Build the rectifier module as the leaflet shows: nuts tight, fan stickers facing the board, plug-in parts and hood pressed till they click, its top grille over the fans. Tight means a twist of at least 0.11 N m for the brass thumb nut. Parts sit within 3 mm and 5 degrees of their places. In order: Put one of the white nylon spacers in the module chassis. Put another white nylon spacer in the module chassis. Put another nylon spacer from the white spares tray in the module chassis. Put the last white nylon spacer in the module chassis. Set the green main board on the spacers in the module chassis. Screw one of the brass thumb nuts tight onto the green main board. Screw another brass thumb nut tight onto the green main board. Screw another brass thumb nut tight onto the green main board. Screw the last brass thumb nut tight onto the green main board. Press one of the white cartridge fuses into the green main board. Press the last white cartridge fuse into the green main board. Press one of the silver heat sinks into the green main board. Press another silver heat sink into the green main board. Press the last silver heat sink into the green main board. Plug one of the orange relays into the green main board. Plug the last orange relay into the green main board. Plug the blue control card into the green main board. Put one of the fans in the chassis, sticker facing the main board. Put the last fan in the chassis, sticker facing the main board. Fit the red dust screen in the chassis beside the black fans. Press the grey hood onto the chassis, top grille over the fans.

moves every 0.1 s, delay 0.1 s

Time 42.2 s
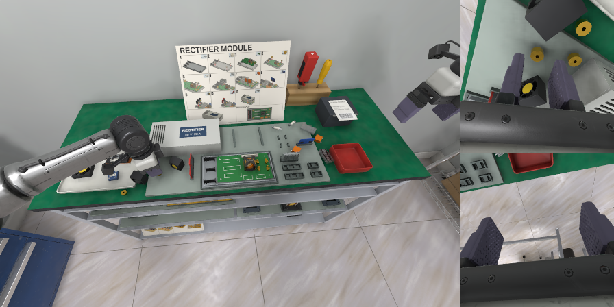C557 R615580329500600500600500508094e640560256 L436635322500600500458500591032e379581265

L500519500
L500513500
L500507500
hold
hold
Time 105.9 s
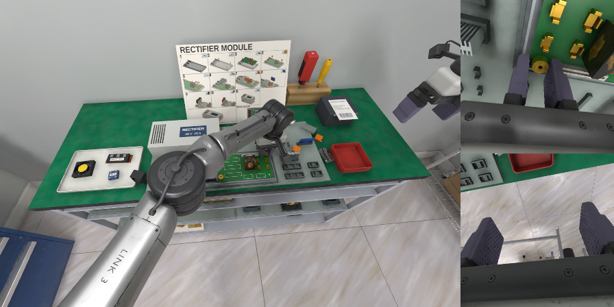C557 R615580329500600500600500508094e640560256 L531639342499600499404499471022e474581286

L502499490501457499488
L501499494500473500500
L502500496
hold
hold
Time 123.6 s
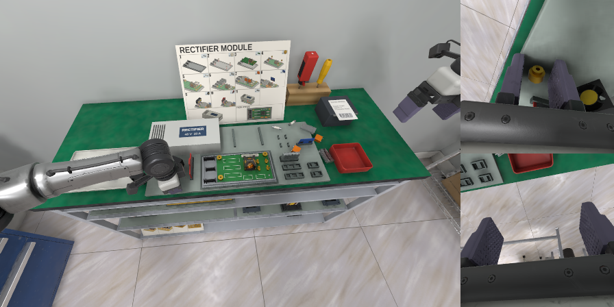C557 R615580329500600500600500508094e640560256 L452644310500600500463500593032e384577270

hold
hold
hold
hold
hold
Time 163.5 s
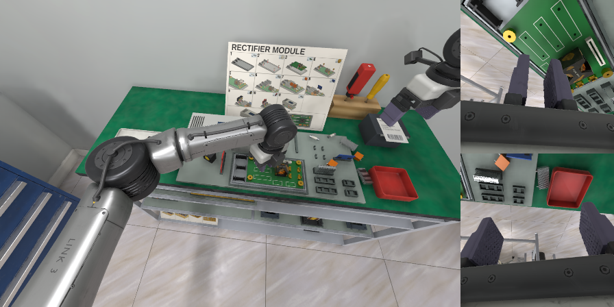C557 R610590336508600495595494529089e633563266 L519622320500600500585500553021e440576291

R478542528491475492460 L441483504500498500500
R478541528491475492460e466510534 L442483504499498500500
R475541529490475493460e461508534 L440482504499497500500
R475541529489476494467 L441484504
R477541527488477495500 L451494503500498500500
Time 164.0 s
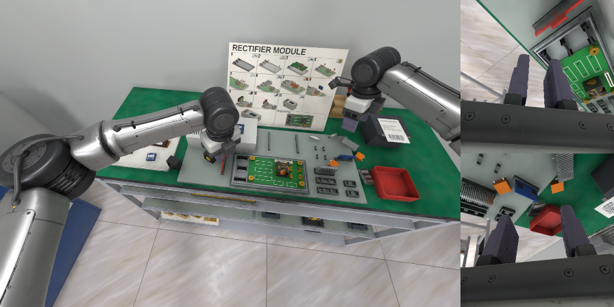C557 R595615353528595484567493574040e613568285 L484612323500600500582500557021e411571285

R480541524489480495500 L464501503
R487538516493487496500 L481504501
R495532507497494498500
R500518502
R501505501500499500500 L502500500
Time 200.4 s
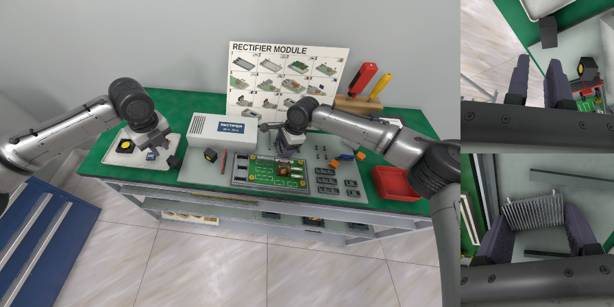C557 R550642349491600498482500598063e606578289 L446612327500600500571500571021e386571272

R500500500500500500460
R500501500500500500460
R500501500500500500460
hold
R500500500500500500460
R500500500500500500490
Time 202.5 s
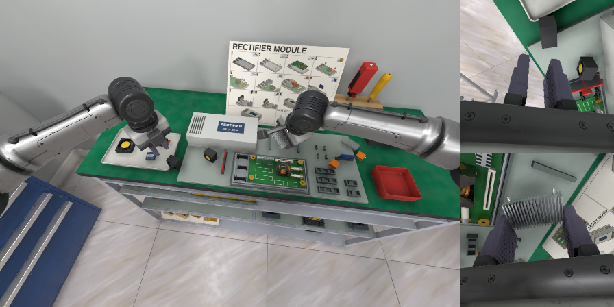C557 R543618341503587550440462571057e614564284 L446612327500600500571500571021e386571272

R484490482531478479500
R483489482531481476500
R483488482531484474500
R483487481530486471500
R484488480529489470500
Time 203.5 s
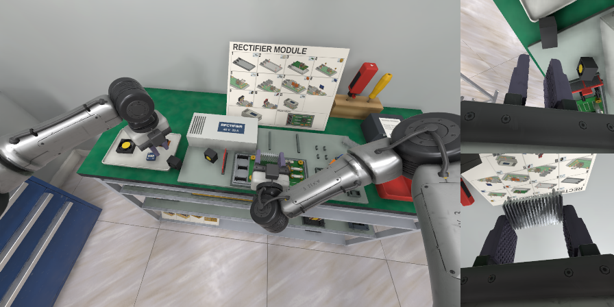C557 R529620324514509599401500514057e591574296 L446612327500600500571500571021e386571272

R501534500500500500500e508543493
R500518500e506526494
R500506500
hold
hold
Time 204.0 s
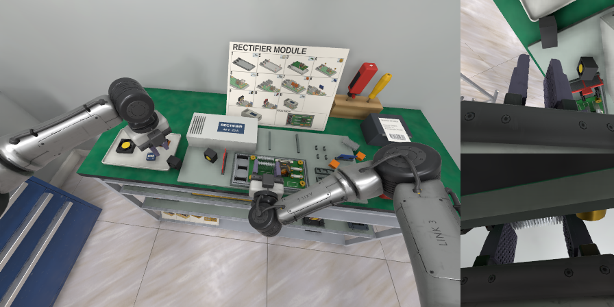C557 R529629324514509599401500514057e593586294 L446612327500600500571500571021e386571272

R500503500
R500506500e503509497
R500507500e504512496
R501507500e504511496
R500504500e503506498
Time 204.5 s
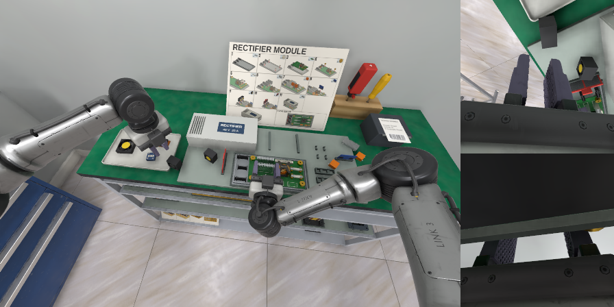C557 R529632324514509599401500514057e594590293 L446612327500600500571500571021e386571272

R500502500
hold
hold
R500502500e502505498
R500503500e503508497
R501503500
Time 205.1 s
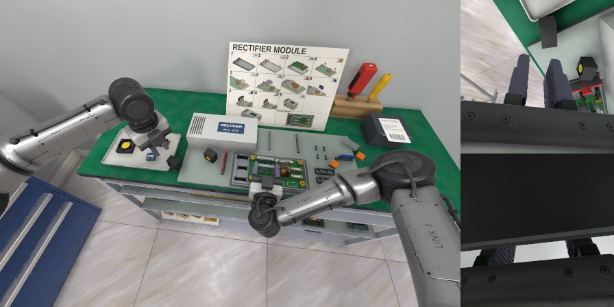C557 R529633324514509599401500514057e595593292 L446612327500600500571500571021e386571272

hold
Re502504498
R501501500
Re503505497
hold
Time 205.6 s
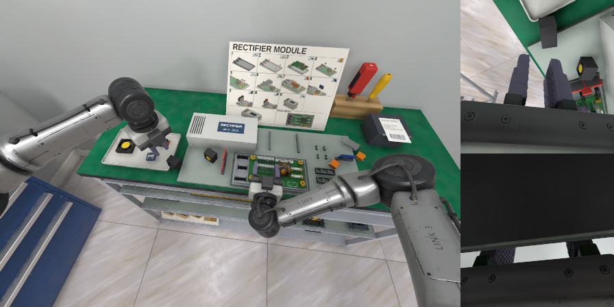C557 R529633324514509599401500514057e596594291 L446612327500600500571500571021e386571272

hold
hold
R501501500500500500514
R501501500500500500504
hold
hold
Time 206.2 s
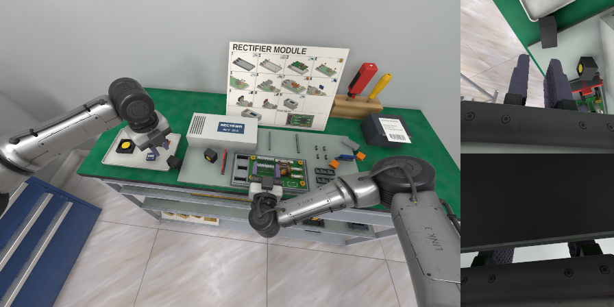C557 R529633324513509599401500513067e596595291 L446612327500600500571500571021e386571272

R502493500
R503480500
R505471502498500501500
R512468506495500503500
R526476511489501506511
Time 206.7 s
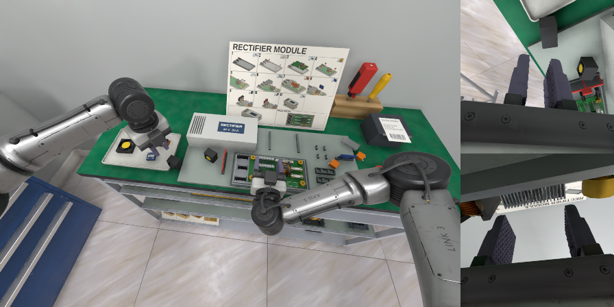C557 R533621326513515598401497514061e602588290 L446612327500600500571500571021e386571272

R541491517483502509500
R550501520479503512500e552477468
R552503520478504513500
R551503519477504513500
R551503519477505512500
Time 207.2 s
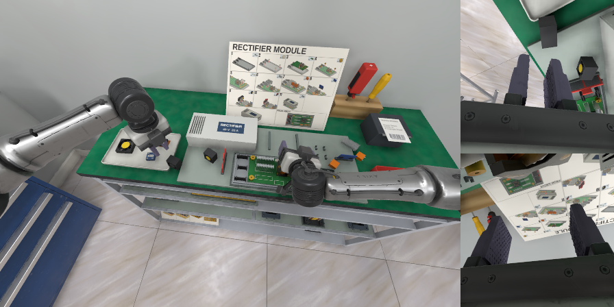C557 R557621335512551585404484524072e627576273 L446612327500600500571500571021e386571272

R552503519477506511500
R552503518477507511500
R551502518477508511500
R551501518477509510500e506488491 Le499500500
R551501518477509509500e501488498
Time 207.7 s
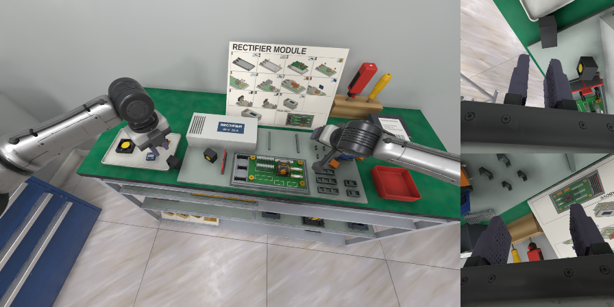C557 R589622347507586550414480547072e637569262 L446612327500600500571500571021e386570272

R551501517477509508500e495494507
R551501517477510507500
R550501517476510506500
R546504516478509504500
R539512514481508503500
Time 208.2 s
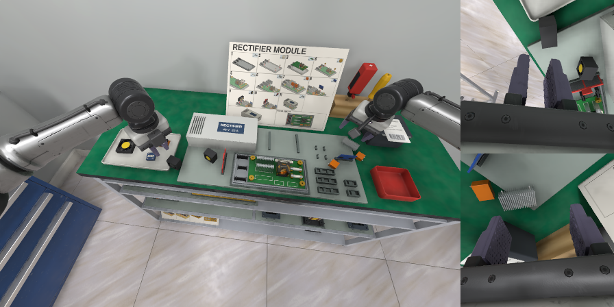C557 R614623355501599512425493566072e630568270 L446612327500600500571500571021e386571272

R527521509487506502500
R512527503494503500500
R502524500
R500513499
hold
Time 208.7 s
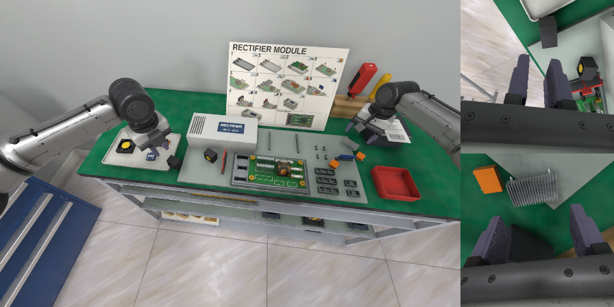C557 R621634357500600500429500570072e623574277 L446612327500600500571500571021e386571272

hold
hold
R499511499
R499521498e499506500
R500522498e498507502
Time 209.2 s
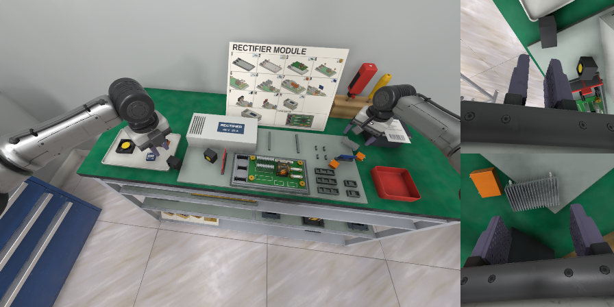C557 R621639357500600500429500570072e623575277 L446612327500600500571500571021e386570272

R500515500e497506503
R500508500
hold
R501500500
R501500500500500500460
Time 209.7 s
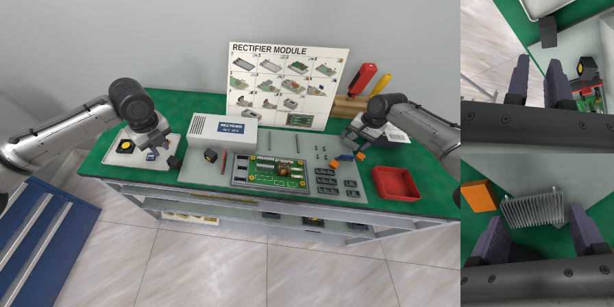C557 R621642357500600500429500570072e622577277 L446612327500600500571500571021e386571272

R500500500500500500460
R500500500500500500460
hold
R500500500500500500460
R500500500500500500460
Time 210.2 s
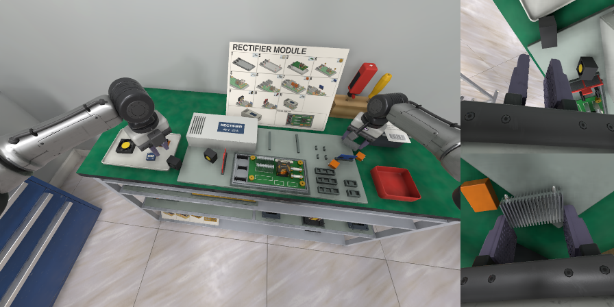C557 R621643357500600500429500570057e622577277 L446612327500600500571500571021e386571272

R500500500500500500490
R500500500500500500490
R500500500500500500490
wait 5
R500482500
R499465500
R499457500
R495461498502499500500
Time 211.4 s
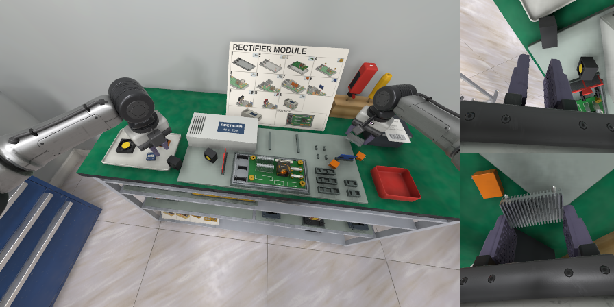C557 R621630357500600500429500570057e624572276 L446612327500600500571500571021e386571272

R482474493509496499500e518484482
R469486487515494497500
R459493482519492496500
R452495480522490496500
R449496480524490495500
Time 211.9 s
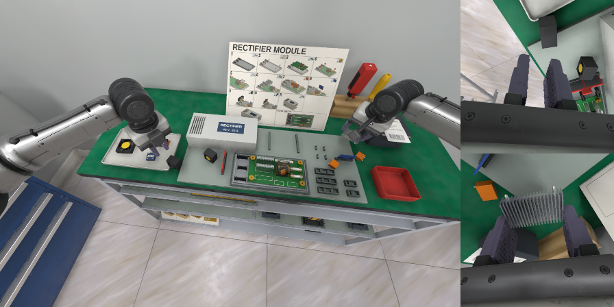C557 R603622350505595530420486559057e636567263 L446612327500600500571500571021e386571272

R448496479524491493500
R448496479524491492500
R448495479524491491500e497504504
R448495478524491490500e492504512
R448494478524492490500
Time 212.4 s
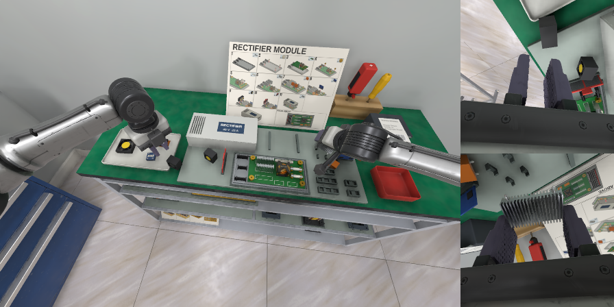C557 R572619337511567573408479533057e637570262 L446612327500600500571500571021e386571272

R448494478524493489500
R448494479524494488500
R448493478524496488500
R448493477524497487500
R450494478523497487500e445517541
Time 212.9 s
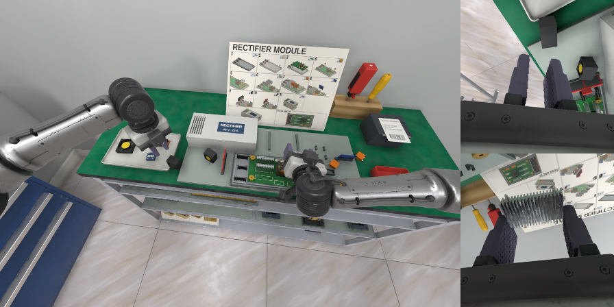C557 R543615324513525596402490516057e619579280 L446612327500600500571500571021e386571272

R454495480521498488500
R460500482518499489500e453531522
R474516488512500493500e472545505
R487531493506500496500e488547493
R496535498503500498500e499542487
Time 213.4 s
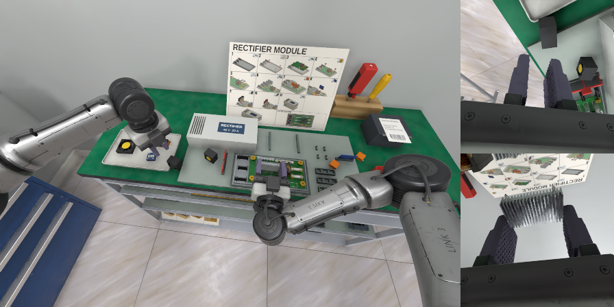C557 R528623317514500599401500514057e598597289 L446612327500600500571500571021e386571272

R500530500e504534485
R501517500e504519490
Re501507496
hold
hold
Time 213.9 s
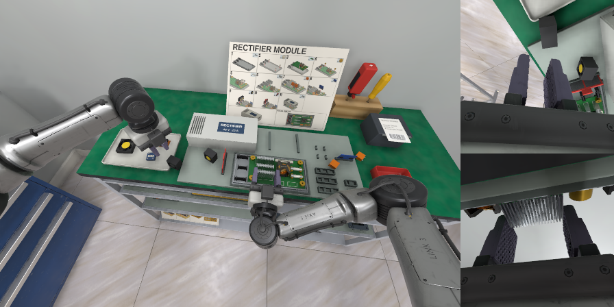C557 R528629317514500599401500514057e599606285 L446612327500600500571500571021e386571272

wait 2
R500502501
R500504501e502507496
R500506500e503511493
R500507499e503511493
hold
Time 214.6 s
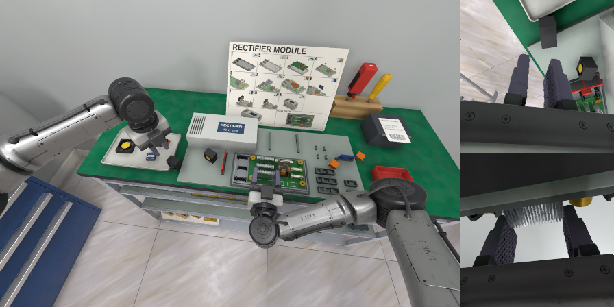C557 R528631317514500599401500514057e600610283 L446612327500600500571500571021e386571272

hold
R500500501
hold
hold
R500502501
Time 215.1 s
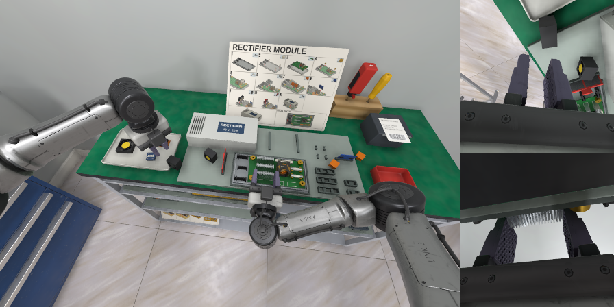C557 R528632317514500599401500514057e600610282 L446612327500600500571500571021e386571272

R500503501e502507495
R500503501
R500502501500500500500
hold
R500501501e503505496
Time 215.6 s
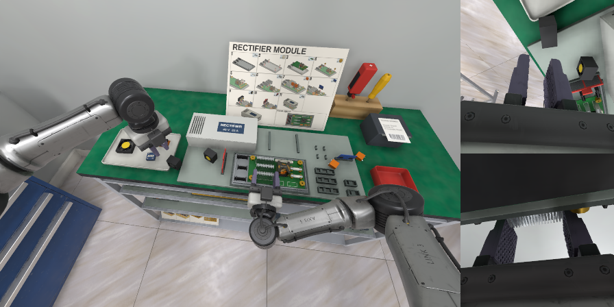C557 R528632317514499599401500514057e600612281 L446612327500600500571500571021e386571272

Re503506495
hold
R500500501
hold
R500500501500500500514
R500500501500500500504
hold
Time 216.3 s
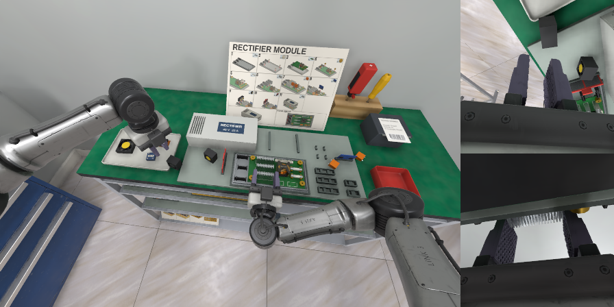C557 R528632317514500599401500514057e601614280 L446612327500600500571500571021e386571272

hold
hold
hold
R500499500
R500490500e503501498
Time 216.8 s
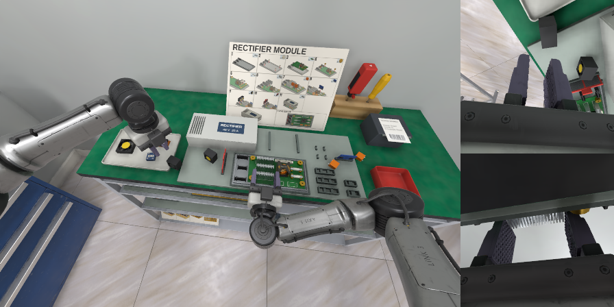C557 R528632317514500599401500514061e601614280 L446612327500600500571500571021e386571272

R500479500500500500482e506504495
R501469500e506500497
R501461500500500502500
R505464502499500508500
R511473503498500517500
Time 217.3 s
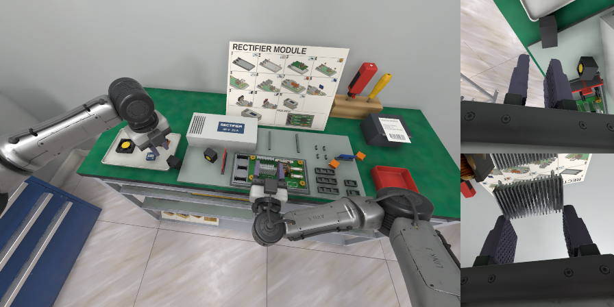C557 R529615317514502599401495514057e604612279 L446612327500600500571500571021e386571272

R519486505496502529500
R525498506495504539500
R527504506494505542500
R527506506494507542500e525505476
R527506507494509542500
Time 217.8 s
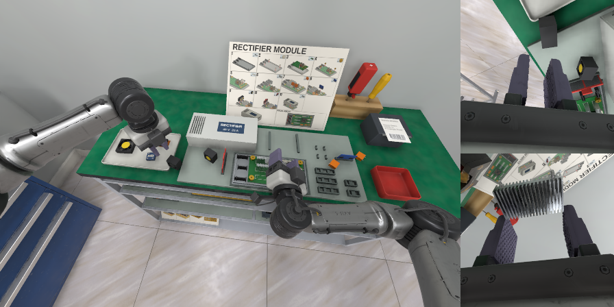C557 R542613321514521597428435524057e616614269 L446612327500600500571500571021e386571272

R527505507494511541500
R527505506494513541500
R526505506493514540500
R526505506493516539500
R527504506493519539500e513501483
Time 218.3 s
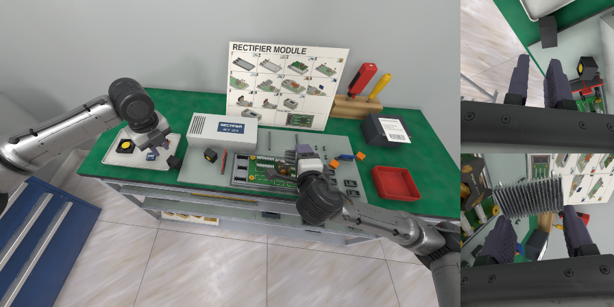C557 R557616324512543589502410543057e625616257 L446612327500600500571500571021e386571272

R527504506493520538500
R527505506493521537500
R527505506493524536500
R526505506493525534500
R526504506493526533500
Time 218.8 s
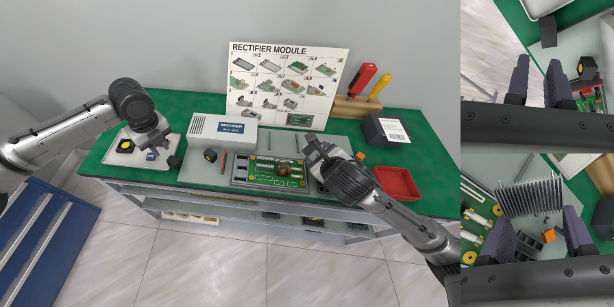C557 R571619327511563577575444536057e629619249 L446612327500600500571500571021e386571272

R527504506493528532500
R527504505492530531500
R526505505492531529500
R526504506492532527500
R526504506492533526500
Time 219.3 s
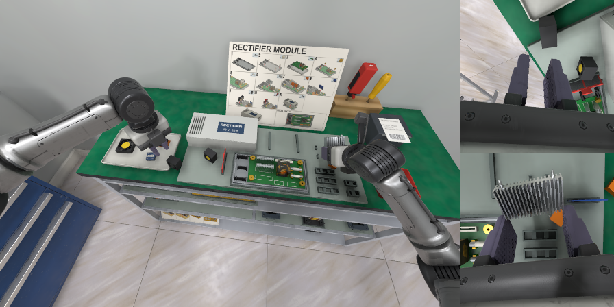C557 R586621330509579561599499487057e625626247 L446612327500600500571500571021e386571272

R526504505492534525500
R526504505491535523500e493502507
R526504505491536521500e508486507
R528503506491537520500e519475504
R528503505491538519500e521471504
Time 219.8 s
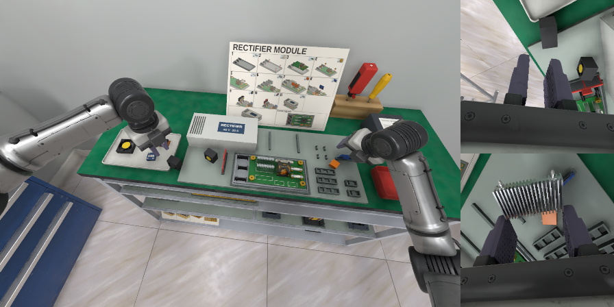C557 R602624334506592539554530421057e625623250 L446612327500600500571500571021e386571272

R527503505490539517500e520469504
R526503505490540515500e515472506
R526502505490540513500e510476507
R526503504490540511500e507478508
R526503504489541509500e506477509
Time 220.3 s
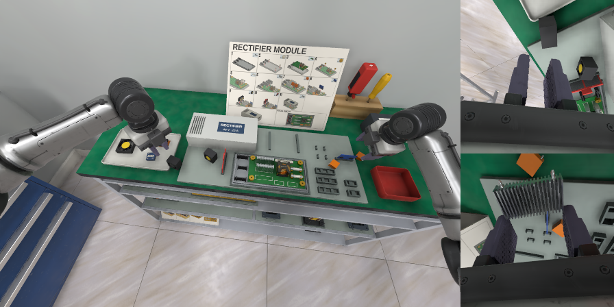C557 R615625336503598519485519403057e633609253 L446612327500600500571500571021e386571272

R526504505489541507500e502481512
R526506505490540505500e499486512
R519516504492530502500e496496509
R512524502495519501500
R504518500498509500500
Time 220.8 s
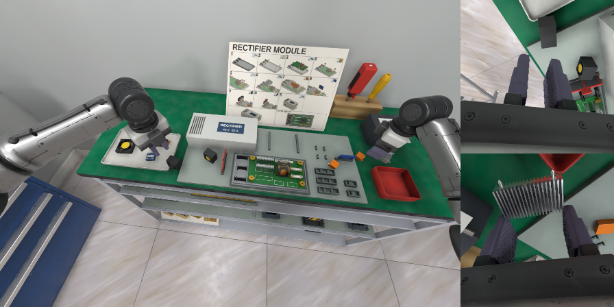C557 R627632338500600501430501429057e632604258 L446612327500600500571500571021e386571272

hold
R500500500
hold
hold
hold
R500502500
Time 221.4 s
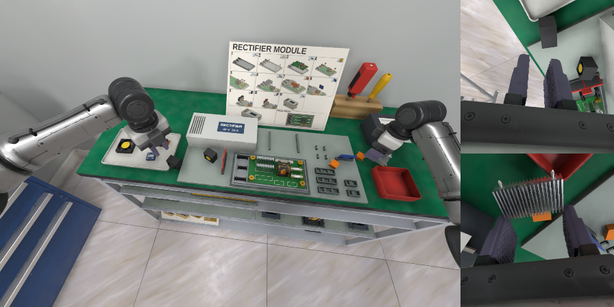C557 R627634338500600501428501431057e632604258 L446612327500600500571500571021e386571272

R500511499
R500521498
R500523498
R500521499
R499519498
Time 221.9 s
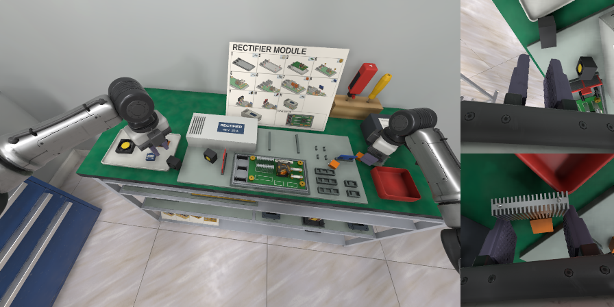C556 R627643338500600500428501430057e631607257 L446612327500600500571500571021e386571272

R499515498
R500508499
hold
hold
hold
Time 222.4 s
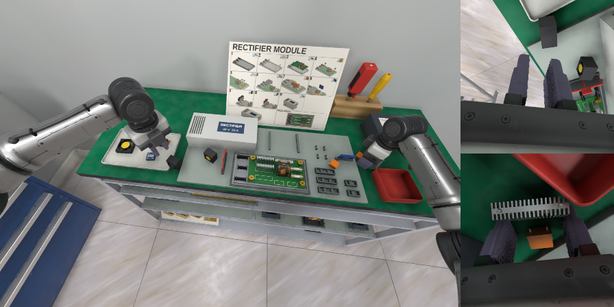C557 R627646337501600501428501431057e631609256 L446612327500600500571500571021e386571272

hold
hold
hold
R500481500
R499462501
R496456504500496504500
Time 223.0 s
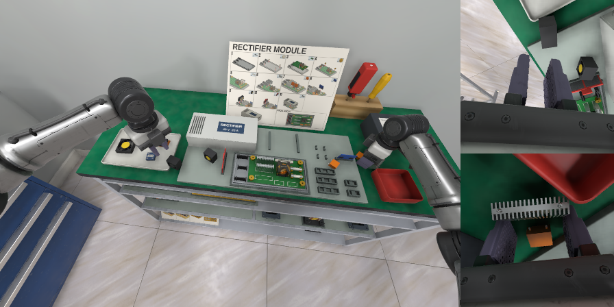C557 R627640337501600501428501431057e632606257 L446612327500600500571500571021e386570272

R488462509502491509500
R474476517506482517500
R462490525511473525500
R457495528515470528500
R458497528518472527500
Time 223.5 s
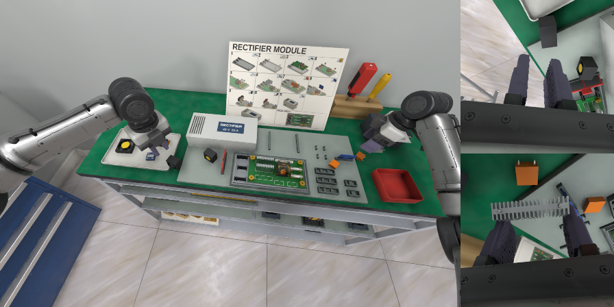C557 R614627346469595508456493411057e625606265 L446612327500600500571500571021e386571272

R466508524518477523500
R474519518515484517500
R486525509508492509500
R496525502503497503500
R500520500
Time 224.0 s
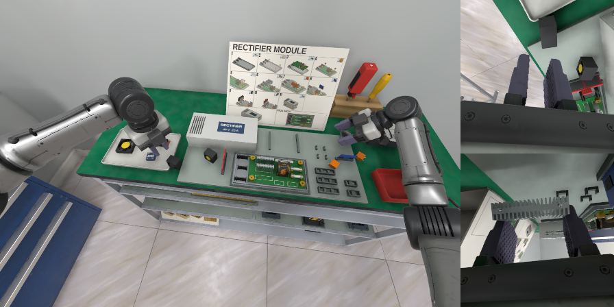C557 R600634356438577514486507401057e617612269 L446612327500600500571500571021e386571272

R501514500
R501508500
hold
R500500500
hold
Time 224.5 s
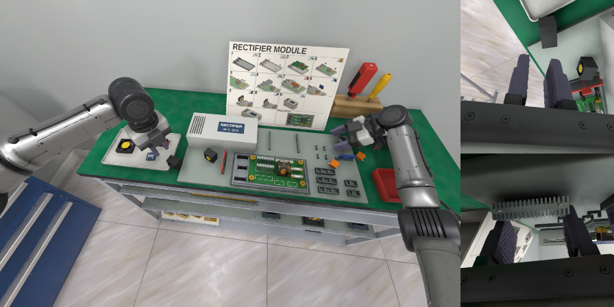C557 R600639356438577514487507401057e616614269 L446612327500600500571500571021e386571272

R500500500500500500515
R500500500500500500504
hold
hold
R500499500
R500493500
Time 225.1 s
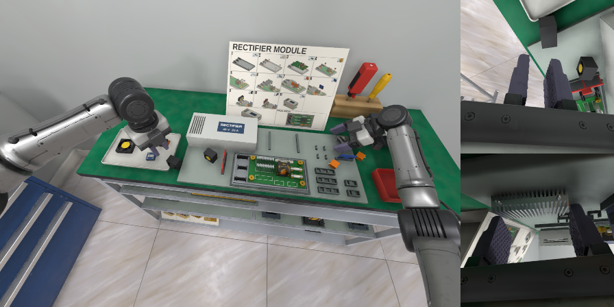C557 R600639356438577514487507401061e616614269 L446612327500600500571500571021e386571272

R500485500499500499510
R502482500498501493500e506488502
R503483500496502485500
R504491501493502475500
R505500501491503467500
